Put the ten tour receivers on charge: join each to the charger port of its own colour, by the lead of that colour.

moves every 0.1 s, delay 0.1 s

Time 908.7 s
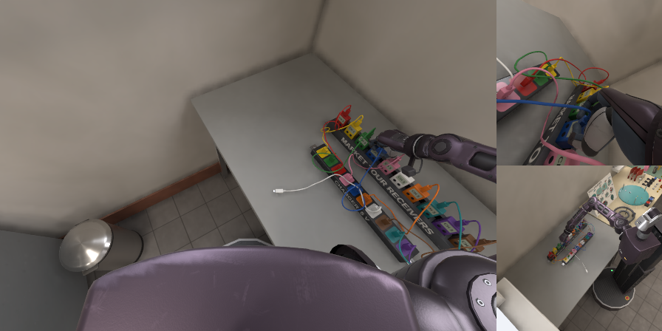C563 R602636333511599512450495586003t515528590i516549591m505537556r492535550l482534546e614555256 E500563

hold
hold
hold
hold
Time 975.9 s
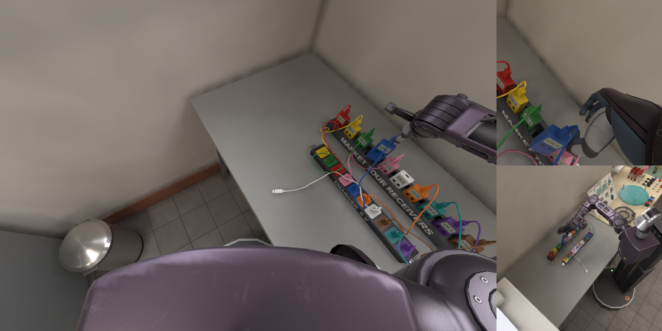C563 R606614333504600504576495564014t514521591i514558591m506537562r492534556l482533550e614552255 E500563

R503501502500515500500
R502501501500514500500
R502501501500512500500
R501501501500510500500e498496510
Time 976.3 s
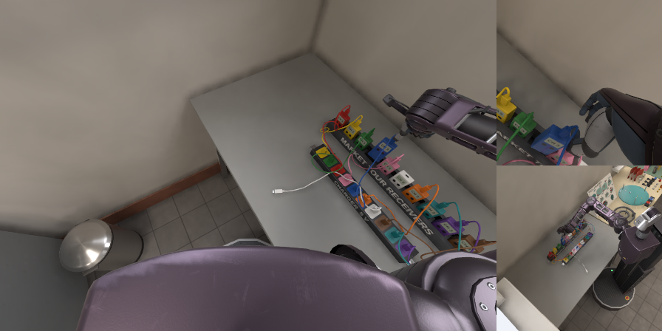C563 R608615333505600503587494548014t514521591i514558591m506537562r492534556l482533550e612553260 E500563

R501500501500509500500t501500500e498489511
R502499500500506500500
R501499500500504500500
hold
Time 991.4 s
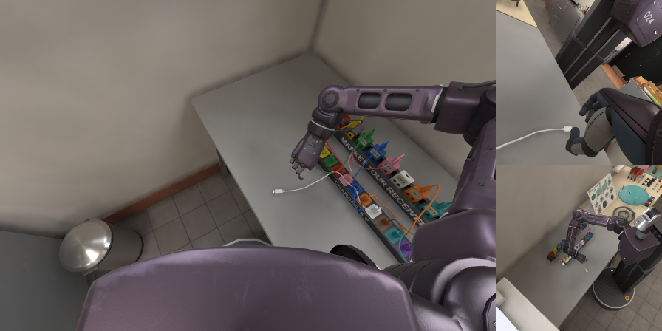C563 R535629311499600497459497409013t514521591i514558591m505536562r491534556l482533550e584554302 E500563

R465524489501465500500e450513529
R468532489500473500500e454521521
R473538491500484500500e462526513
R484534494501493500500
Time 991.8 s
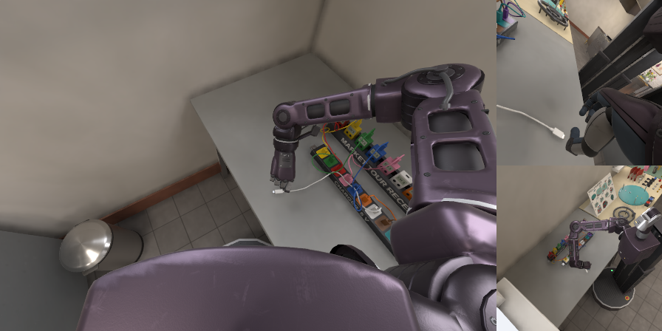C563 R523641307500600497501497400013t514521591i514558591m505536562r491534556l482533550e567561311 E500563

R493525497
R498513499
hold
hold
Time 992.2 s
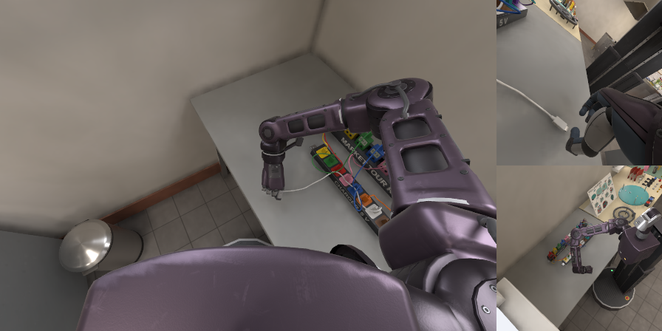C563 R520649306500600498504498400013t514521591i514558591m505536562r491534556l482533550e563566311 E500563

hold
R508508501
R515515502500499500500
R513517501
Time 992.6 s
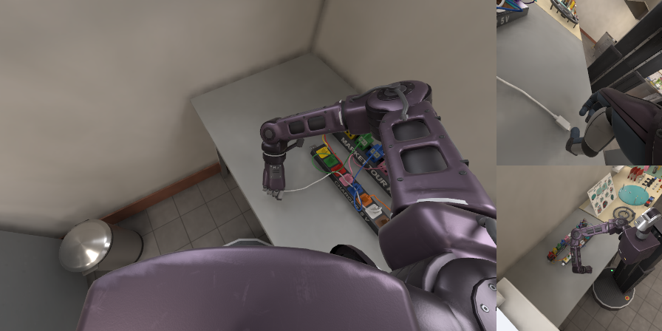C563 R522651307500600498504498400013t514521591i514558591m505536562r491534556l482533550e564566311 E500563

R505514500
R500512499
R499510499
R499507499
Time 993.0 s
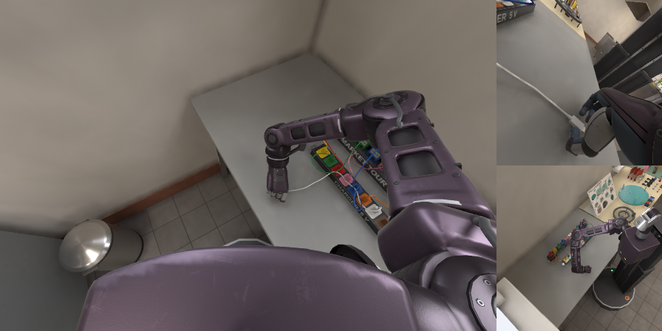C563 R524657307500600498505498400013t514521591i514558591m505536562r491534556l482533550e564570309 E500563

R499504499
hold
hold
Rt500504500i500495500
hold
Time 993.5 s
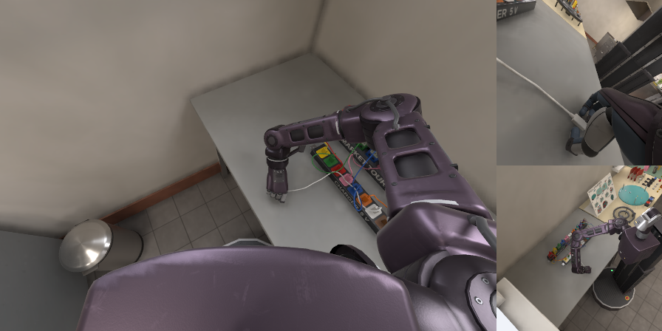C563 R524658307500600498505498400013t514521591i514557591m505536562r491534556l482533550e563572309 E500563

hold
Rt500502500i500495500
Rt500502500
Rt500502500i501495500
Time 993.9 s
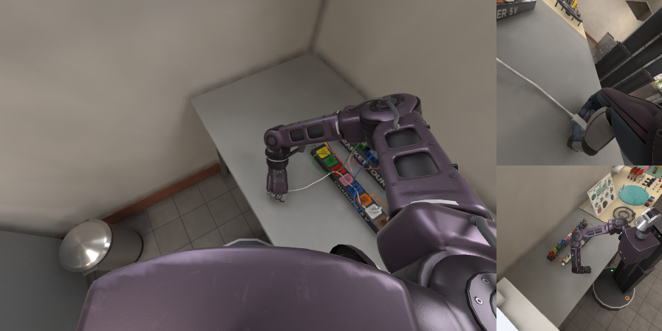C563 R524658307500600498505498400006t514526590i515552592m505536562r491534556l482533550e563572309 E500563

Rt500497500i501495500
Rt500499500i500499500
Rt500502499i500498499m500500499r500500499l500500499
Rt501507498i500497498m501500497r500500497l500500498
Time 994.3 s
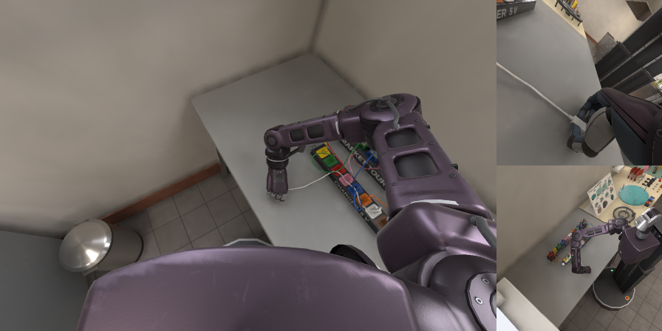C563 R524658307500600498505498400005t514525590i515549592m505536562r491534556l482533550e563572309 E500563

Rt501507497i501496497l501500498
R499496500m500500497l501500498
R499491500t501507497i501494497m500500497r500500498l501500498e501492502
R499485499r500500498e503487503
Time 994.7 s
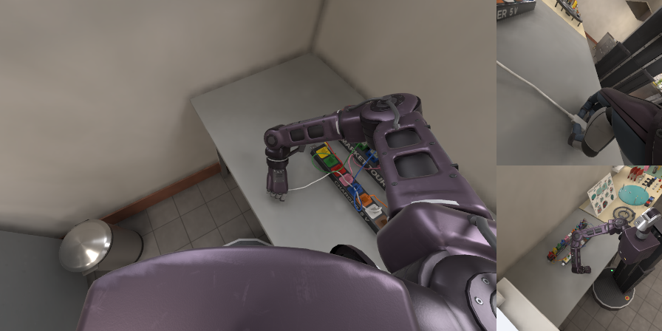C563 R524657307500600498505498400003t515527590i516549591m505536558r492534553l483533547e564571309 E500563

R499480499m500500497r500500498l500500498
R499475499
R500473500t500506498i501493497m500500497r500500498l500500498
R500481499
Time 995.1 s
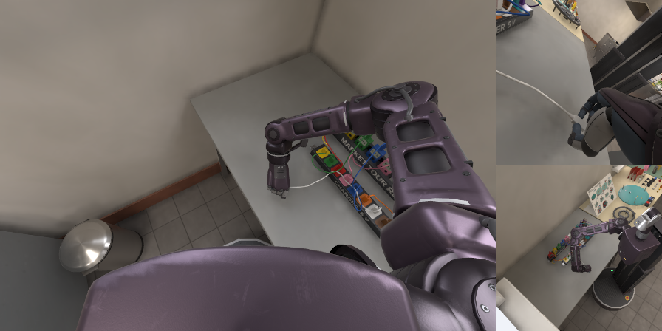C563 R524649307500600498505498400003t515527590i515549591m505536555r492534551l482533546e566566310 E500563

R499491499
Rm500501499r500501498l500501499
hold
hold
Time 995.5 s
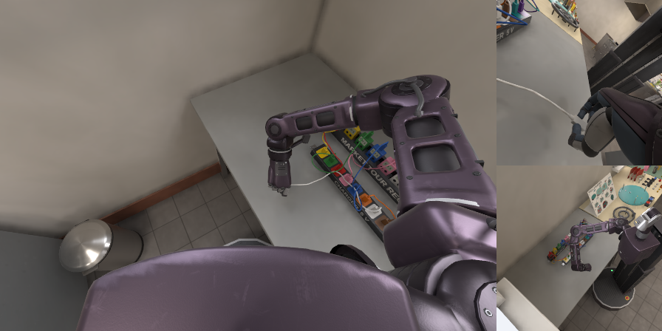C563 R524646307500600498505498400003t515527590i515549592m505537553r492534549l482534544e567563310 E500563

R509493492500510501500t501507497m500501499r500501499l500501499
R519486485500521502500e539489483
R526481479500530503500e554484472
R528481478500535503500r500501499e559484462
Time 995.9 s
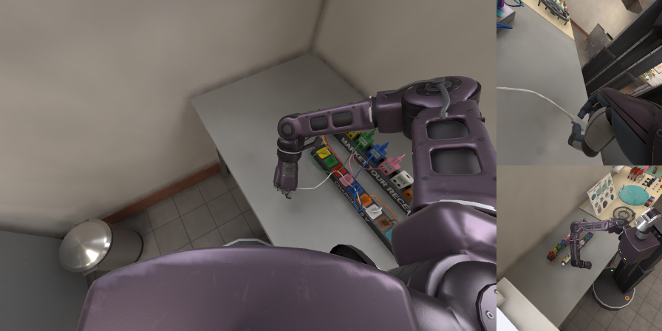C563 R529643303498600498487498401004t515527590i515549592m505538552r492535548l482535543e575561307 E500563

R527481480501538504500e559486453
R526482482501538504500e555488446
R526483485501538503500e549489441
R526484487502538503500e543495434
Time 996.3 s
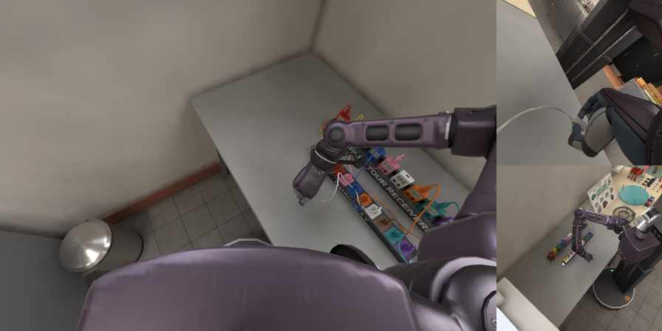C563 R539635296493600502440497420004t515527590i515549592m505538552r492536547l482535543e597555290 E500563

R526485489502538503500
R527485491503538502500
R527486494503537502500
R527486495504537502500
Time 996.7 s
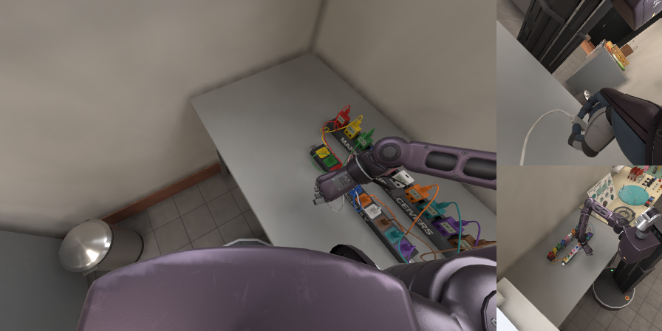C563 R550629292492599510408497461004t515527590i515549592m505538552r492536547l482535543e612553263 E500563

R527487496504537501500
R528487498504538500500
R529488500503538500500
R530489502503538500500e493498446
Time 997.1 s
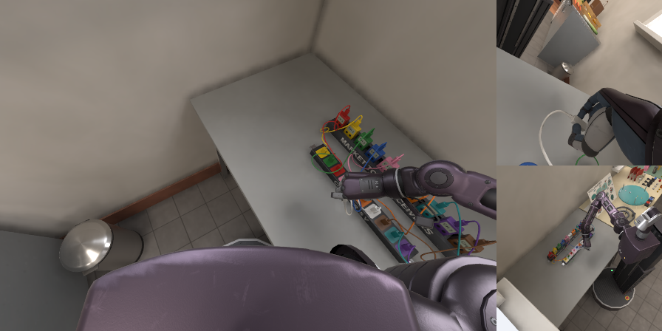C563 R562624292498598518401496511004t515527590i515549592m505538552r492536547l482535543e615551237 E500563

R531490504504537499500e492497453
R532490506504537498500e491496462
R535491509503538498500e491497470
R537492512503537498500e491506477
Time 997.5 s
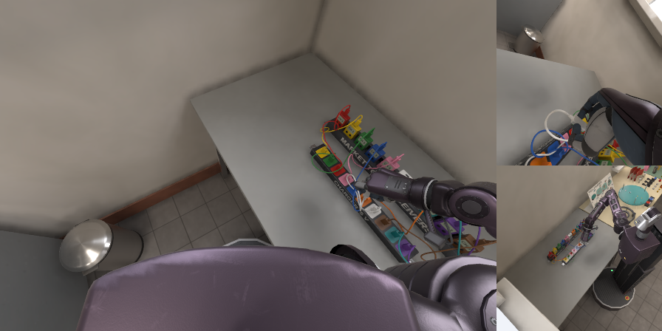C563 R575620293510597521419496558004t515527590i515549592m505538552r492536547l482535543e612549219 E500563

R541493516502532498500e494511485
R542494519502525498500
R535495517501515499500
R525496512
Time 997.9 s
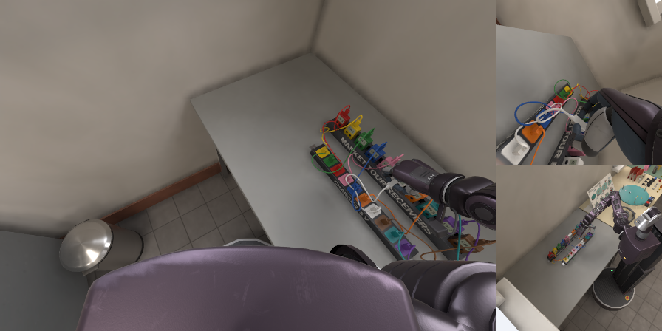C563 R593617300519597518450494586004t515527590i515549592m505538552r492536547l482535543e610552213 E500563

R512498507
hold
hold
hold
hold
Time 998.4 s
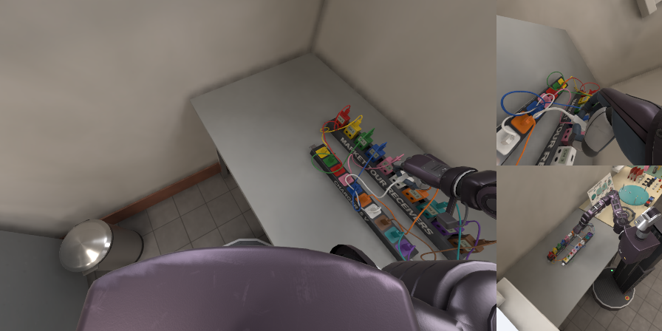C563 R597617302520596518450495587004t515527590i515549592m505538552r492536547l482535543e611551214 E500563

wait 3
R515502509
R532504517e506497518
R542507523e507500524
R542509523e506505524
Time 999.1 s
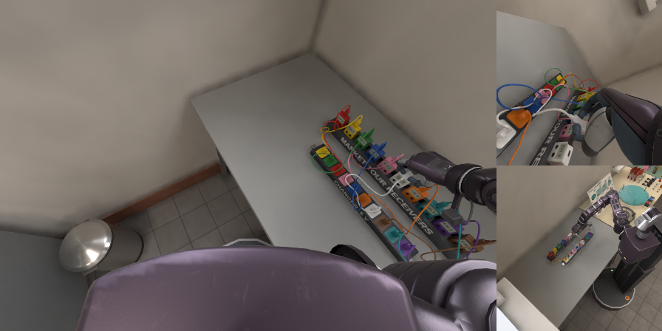C563 R603617305520596517450495587004t515527590i515549592m505538552r492536547l482535543e612550217 E500563

R538515521
R533522518i502492496
R522529512
R512530506
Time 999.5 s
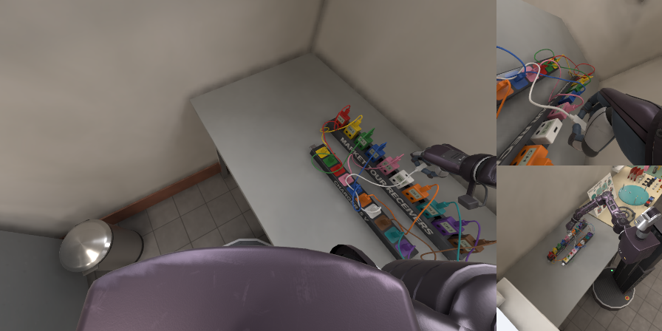C563 R619625313519597517450494587004t515527590i516548592m505538552r492536547l482535543e614553230 E500563

R504520502
hold
hold
hold
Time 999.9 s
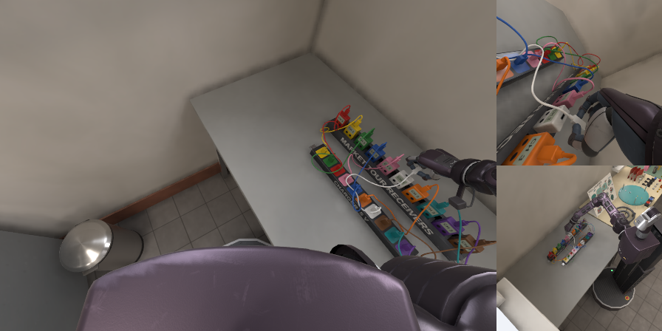C563 R622632314520596517450495587003t515527590i517548592m505538552r492536547l482535543e615554234 E500563

hold
hold
R499498500
hold
hold
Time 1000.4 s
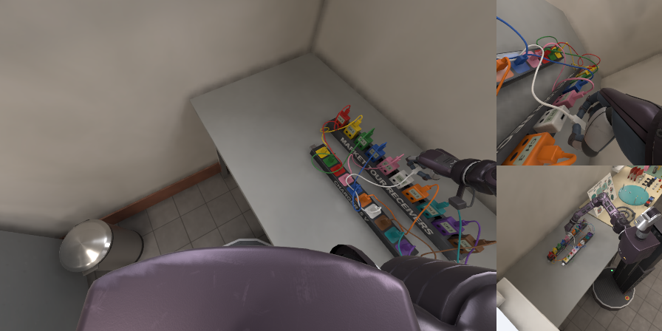C563 R622632314520596517450495587003t515527590i517548592m505538552r492536547l482535543e615554234 E500563

R498499500
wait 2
R498502500t502506498i500494496e501497504
R498505500t502505499i500495497
R498507500t501504498
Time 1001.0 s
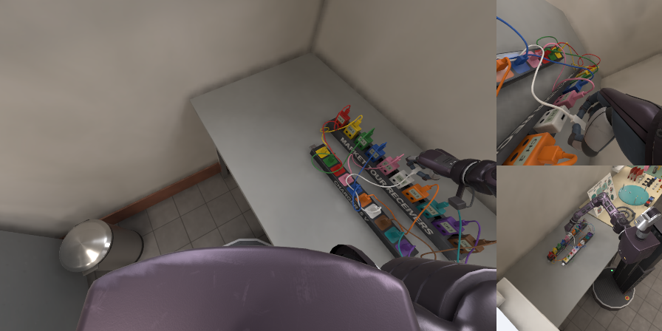C563 R621632314520596517450495587004t515527590i516548592m505538552r492536547l482535543e615553234 E500563

R499505500t500504499i500496498
R499505500m500500501r499500501
R500505501t500503499i500497498m500499501
R499505500m500499502l500500501e501498506
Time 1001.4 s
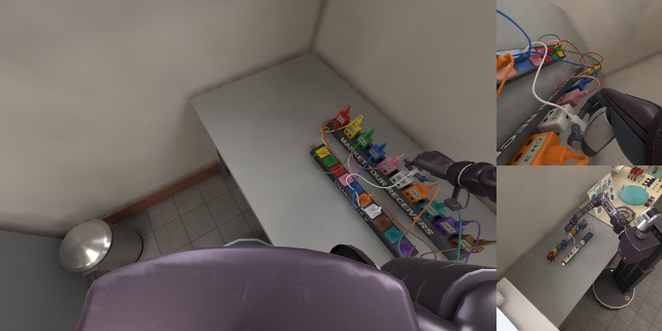C563 R621635314520596517450495587004t516526591i515548591m505538553r491536547l482535543e615553236 E500563

R497505499r500500501e501497507
R496505498e500498504
R495503499m500500501e500501501
R496502499
